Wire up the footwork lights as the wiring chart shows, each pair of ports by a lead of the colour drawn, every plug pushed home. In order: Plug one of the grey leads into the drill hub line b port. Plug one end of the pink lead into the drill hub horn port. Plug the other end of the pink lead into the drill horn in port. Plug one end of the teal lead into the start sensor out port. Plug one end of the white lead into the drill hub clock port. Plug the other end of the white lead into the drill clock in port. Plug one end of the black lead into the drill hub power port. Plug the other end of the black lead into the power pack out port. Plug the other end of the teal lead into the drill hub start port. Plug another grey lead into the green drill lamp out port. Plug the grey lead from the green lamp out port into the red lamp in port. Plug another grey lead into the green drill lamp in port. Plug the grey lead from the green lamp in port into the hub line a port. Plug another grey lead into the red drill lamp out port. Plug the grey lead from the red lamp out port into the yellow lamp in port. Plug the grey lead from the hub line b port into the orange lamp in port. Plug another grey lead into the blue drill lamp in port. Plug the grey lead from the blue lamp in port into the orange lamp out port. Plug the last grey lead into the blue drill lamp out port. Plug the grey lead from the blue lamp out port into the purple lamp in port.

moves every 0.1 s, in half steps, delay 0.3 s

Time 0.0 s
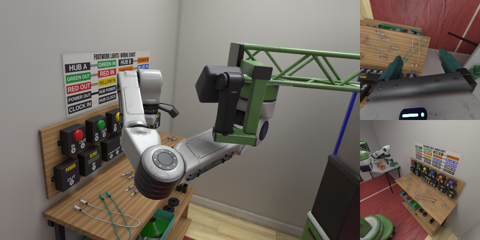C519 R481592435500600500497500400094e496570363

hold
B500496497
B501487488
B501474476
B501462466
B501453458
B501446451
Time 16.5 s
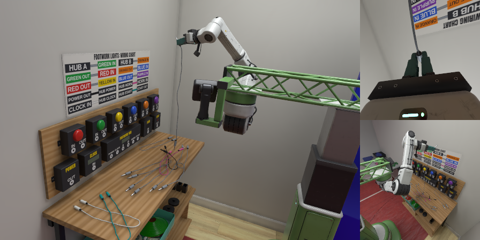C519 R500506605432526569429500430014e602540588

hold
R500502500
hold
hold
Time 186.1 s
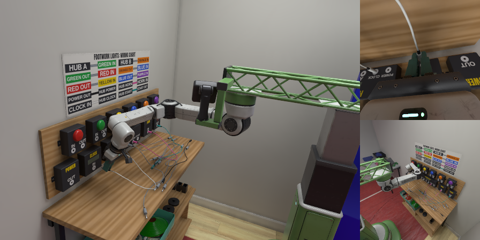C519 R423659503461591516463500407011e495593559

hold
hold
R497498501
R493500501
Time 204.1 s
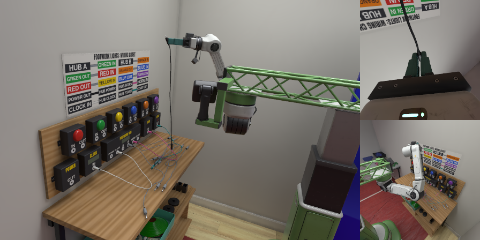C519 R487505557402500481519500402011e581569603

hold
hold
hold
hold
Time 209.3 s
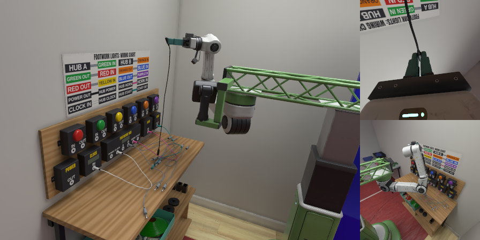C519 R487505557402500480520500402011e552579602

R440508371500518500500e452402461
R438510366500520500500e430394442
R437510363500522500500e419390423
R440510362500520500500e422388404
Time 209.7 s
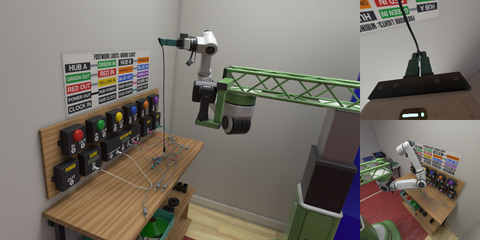C519 R478506538400500490510500400011e546570599

R445508371500520500500e434394397
R447506381500518500500e434410388
R447506385500518500500e411448377
R448508386500518500500e395480363
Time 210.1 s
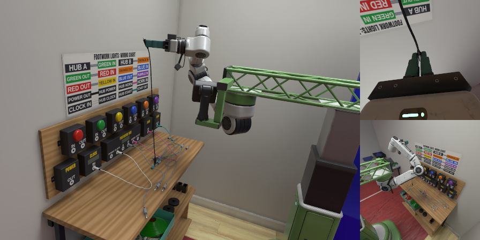C519 R465508510400500505495500400011e531548584

R447510384500518500500e398498353
R447508379500518500500e414504347
R445510376501518498500e430508342
R446514376503518499500e452508346
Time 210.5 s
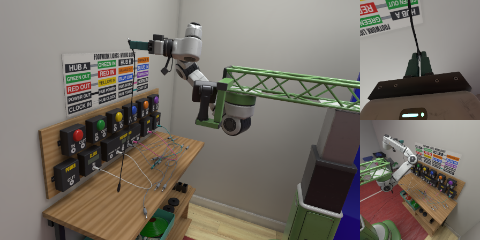C519 R454510486402500518482500402011e513536558

R451522385502516501500e469512358
R463542416500512500500e484510404
R476566453500508500500e490510453
R491588496500504496500e496504503
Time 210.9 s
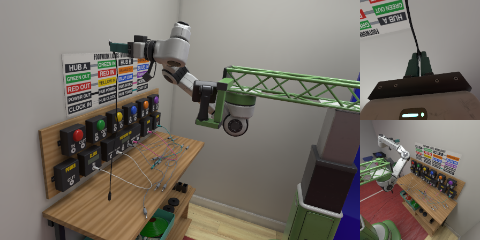C519 R443512461405500531469500405011e499537526

R498606523496500489500e500502533
R500616547490500475500e499510553
R499624562485500462500e494522564
R498628572481500451500
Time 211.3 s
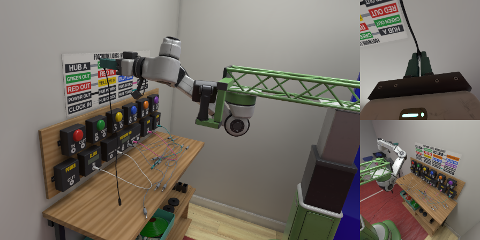C519 R439527453407501536464500407011e496538513

R497630579480502446500
R497634581479502443500e492556585
R499632580478500445500e507540590
R502628579478500445500e514540591
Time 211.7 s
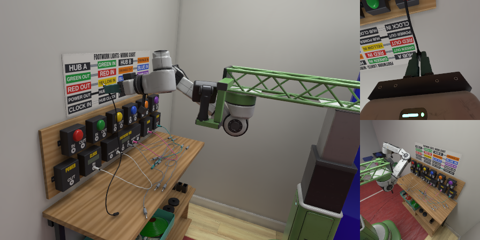C519 R438553466411531534464500407011e495543526

R503630577478500445500e514552587
R507626577480500450500e522546584
R512622577484500459500e525550581
R519616576490500471500e527558577
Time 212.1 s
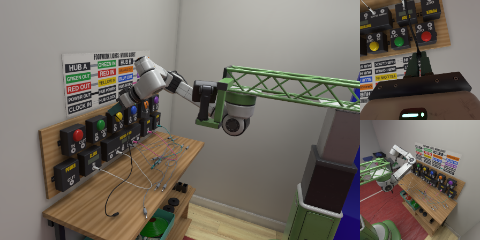C519 R438581482431567527464500407011e495553544

R524614574493500481500e529568574
R529608574494500488500
R530608572497500492500
R531608573497500492500
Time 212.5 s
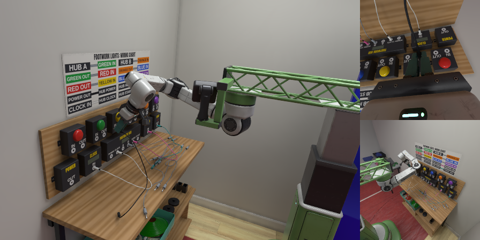C519 R440603496450584520464500407011e500564561

R530608572496500494500
R527608573496500494500e554570557
R520604570498500495500
R495594564498500495500
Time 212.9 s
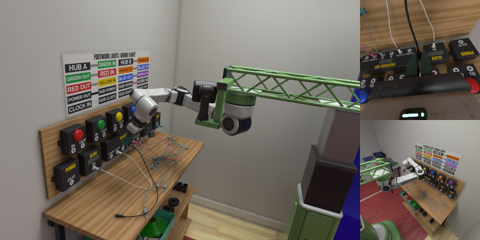C519 R447629514457589517464500407011e508578576

R467578559
R435562551499500497500e500542496
R417548544
R420536532
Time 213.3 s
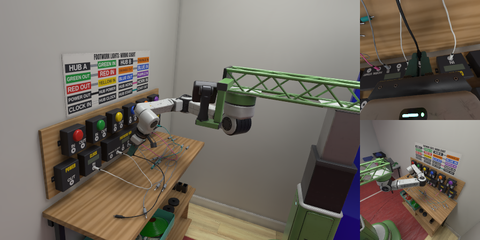C519 R448650528460590515464500407011e519591586

R437524525
R460512514
R479504507
R492500503
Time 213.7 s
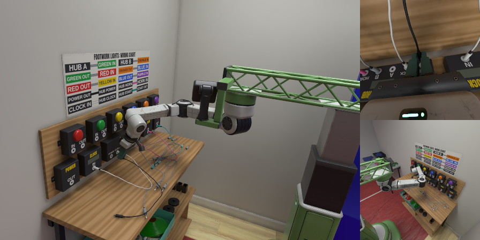C519 R434660536462591515464500407011e517598584

R497498501
hold
hold
hold
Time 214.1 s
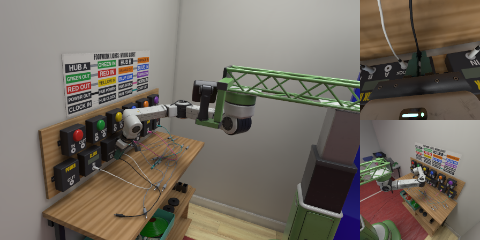C519 R429661538461591515464500407011e515599582

R497498501
R495498502
R492500503
R489500504501500498500
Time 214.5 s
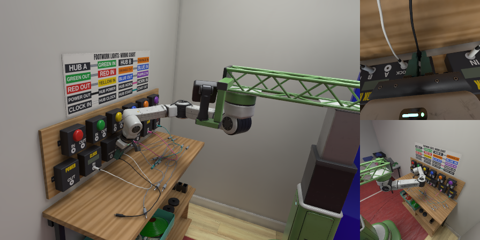C519 R429661538461591515464500407011e515599582

R488500506
R488498506
R486498506
R481498507
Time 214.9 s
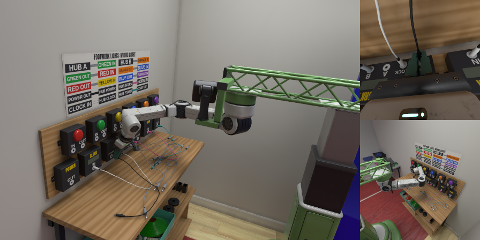C519 R427661539462591515464500407011e514599581

R480498508
R478498509
R483498507500500504500
hold
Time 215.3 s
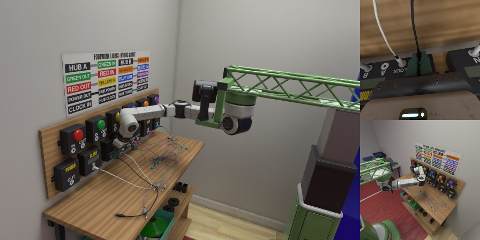C519 R425662539463592515464501407011e512599580

hold
hold
hold
R492498503502500505519
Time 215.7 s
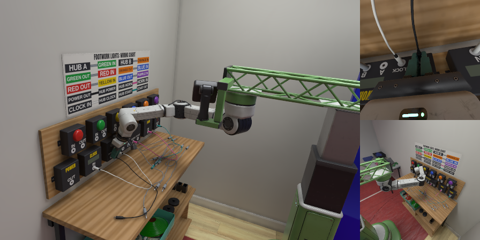C519 R424662540464592515464500407011e512599579

R497498501
hold
R497498501
hold
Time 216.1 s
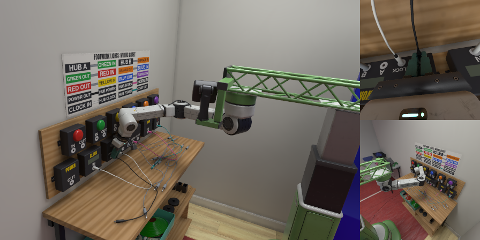C519 R424662540463592515464501407011e512599579

hold
hold
hold
hold
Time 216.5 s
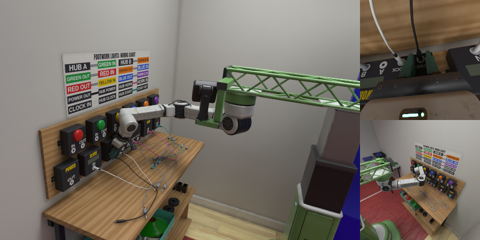C519 R423661540462591515464500407030e512598580

R508490497
R517480493
R536464486e516488517
R555456478
R579456465
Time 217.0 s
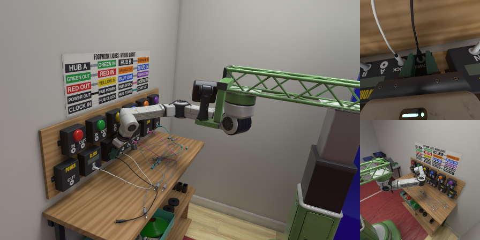C519 R424660540461591515464500407030e512598580

R591464450500496500500
R581480428500490500500
R561498405498484499500
R537516382501478498500e453516459
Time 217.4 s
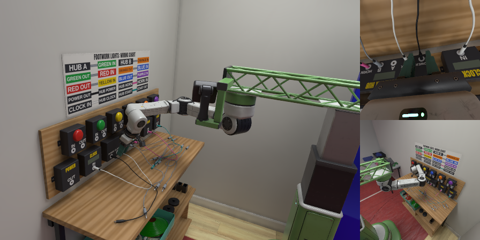C519 R437652534461591515464500407030e517594584

R522526373501474498500
R514530365500472500500
R514530365500470500500
R514530365500470500500e439524419
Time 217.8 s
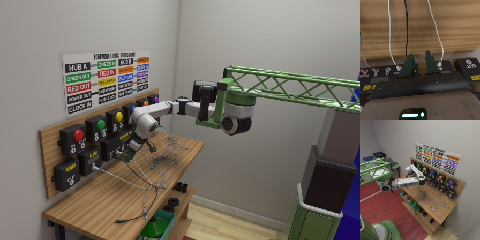C519 R449652513459591510476500403030e513593582

R514530365500472500500e442528412
R514532365499472502500
R514530365497470501503
R513528371498472499500
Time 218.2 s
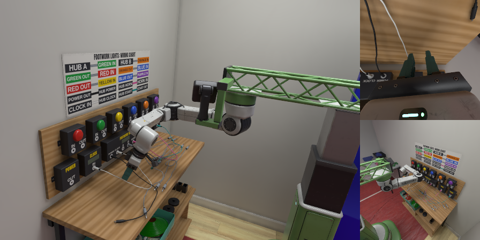C519 R451659485458591502497501400030e500597566

R514526380500474500500e467518411
R511520408500480500500e478516430
R507514439499486502500e489514455
R503504470
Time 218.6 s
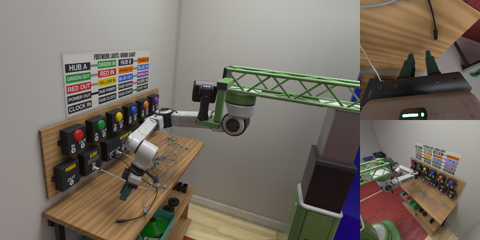C519 R454664461459591494515500401030e490602546

hold
R500498500
hold
hold
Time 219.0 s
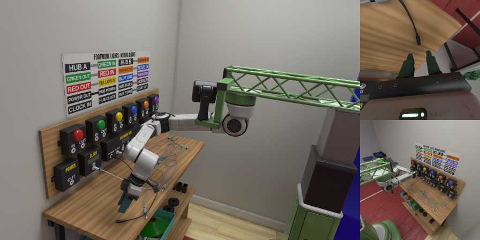C519 R456668446459591490526500403033e487604535

hold
R500512500
R500528500
R499548502
R497560501
R497558501500502500500
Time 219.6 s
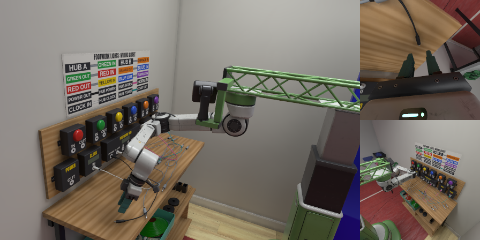C519 R456669446459590489526500403033e487605534

R500548500500502500467
R502530501
R500516500
hold
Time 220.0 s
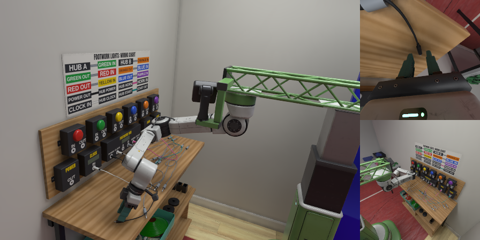C519 R455680446459591490525500403033e488610533

hold
hold
hold
hold
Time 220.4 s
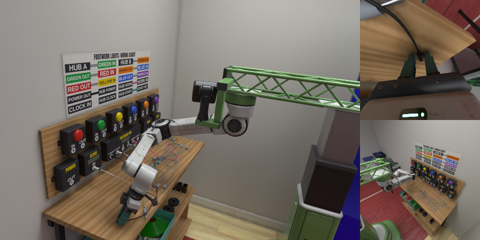C519 R455684446459591490525500403023e488612533

hold
hold
R502488501e501500503
R500472500e499492506
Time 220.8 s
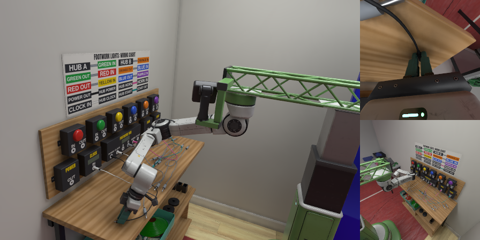C519 R455684446459591490525500403011e488612533

R497448501500502500500e495476506
R488430506500506500500e493466505
R470422517500518500500e492460503
R448426528500532500500
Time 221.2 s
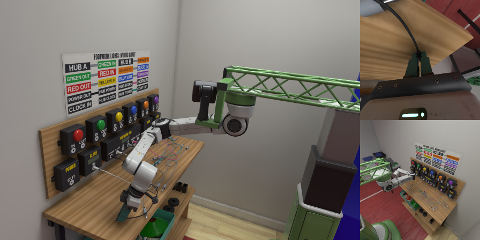C519 R455680447459591490525500403011e488612533

R427430540500546500500
R415436548501554498500
R406446552500556500500
R404456551500550500500
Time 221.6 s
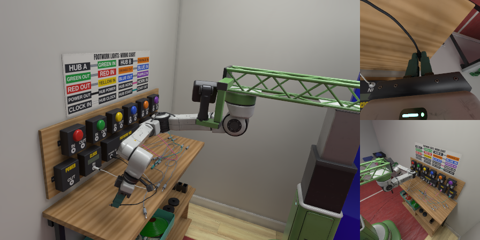C519 R447665451458591496508500400011e486604534

R403480549500538500500e494492475
R401500543500524500500
R408522540
R414530536501502503500
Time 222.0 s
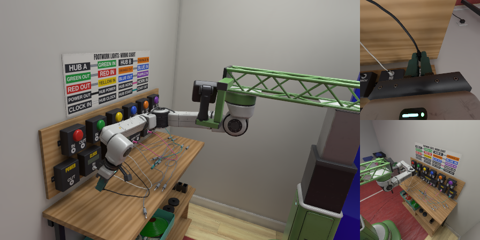C519 R428655461461591512471500404011e485597530

R431530527
R448524519
R468514511
R483506507
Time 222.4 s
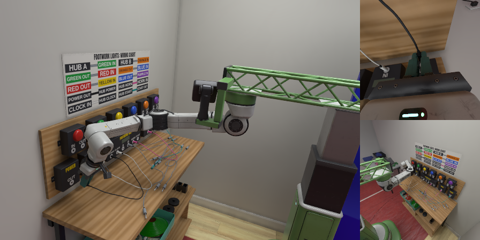C519 R411658469462591515463500407011e484598525

R495500502
hold
hold
R497500501
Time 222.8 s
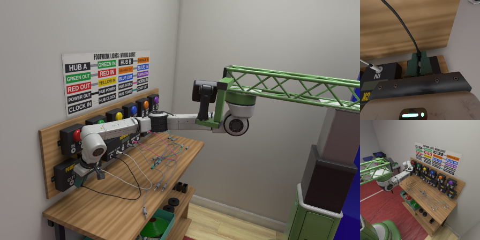C519 R403662472461591515464500407011e483599521

R493500501
R490498502501500503500
R489498504
R488498506
R488500506
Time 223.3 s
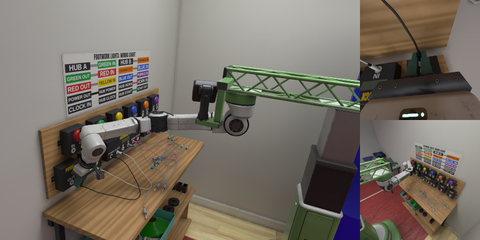C519 R402662472461591515464500407011e483599521

R487498505
R481498507
R479500507
R479500507
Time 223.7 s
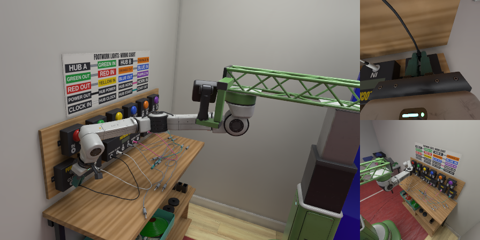C519 R400662473460590516464500407011e483599520

hold
hold
R492498503500500504519
R497498501
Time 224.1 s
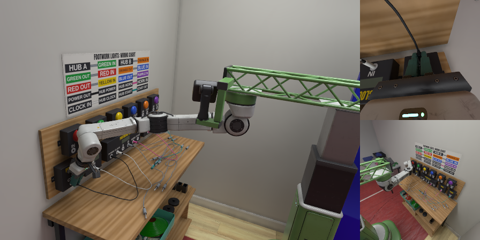C519 R398662473462591516464501407011e483599517

R498498499
hold
hold
R500500500
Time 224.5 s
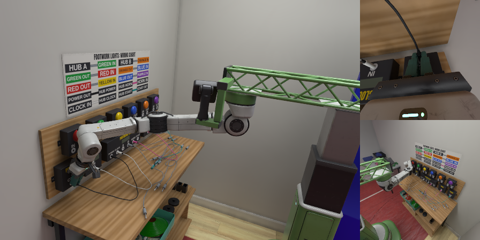C519 R398662473461591516463501407011e483599517

hold
hold
hold
R507490499
R516480494
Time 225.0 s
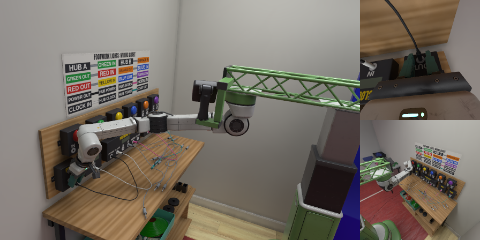C519 R397661473460590516464500407030e483599518

R536466486
R557458479
R582454473500504500500e503486539
R597460474500512500500
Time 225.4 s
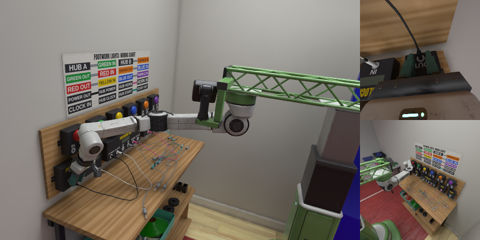C519 R400659473460590516464500407030e483598519

R603474494500534500500
R600486519502558501500
R595498548502584501500
R590506566504600502500e500480504
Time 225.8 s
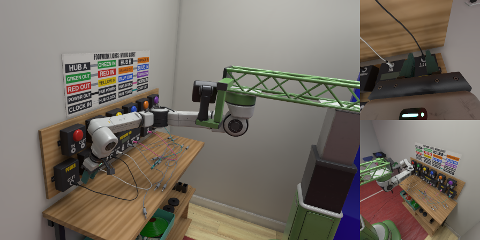C519 R417650468460590518458500409030e484595527

R590510575504610500500e498452508
R591510573506612501500
R591510573504612500500
R593510569505612498500
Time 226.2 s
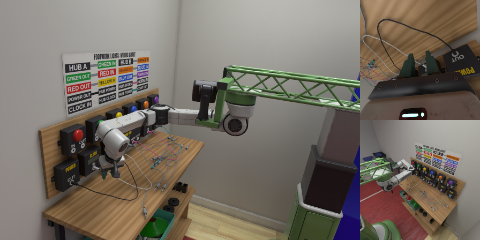C519 R434650476473589536419499441030e484592530

R594510568506612496500
R594512563504612495500
R592510562504612495500
R589510559504612495500e539428594
